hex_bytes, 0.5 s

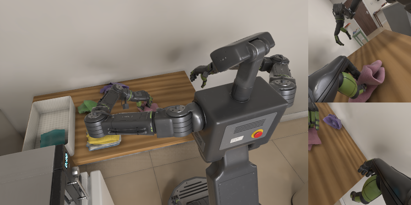R 224 844 1003, -6 100 7, -68 -9 73, 58, tips 15 11 124, 21 83 125, 4 83 126, -12 84 121, -28 85 109. L -65 912 876, 28 96 8, -91 30 -29, 8, tips 15 -25 124, 17 -48 125, 4 -48 126, -13 -47 122, -28 -88 110. Base. Camera 1863, -2 71 71, 100 3 0

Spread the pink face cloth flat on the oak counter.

80080080080080080064F80080080080080080080080080080080080080080080080394684790A7FB809FFF800800800800800800800800800800800800800800800800800800
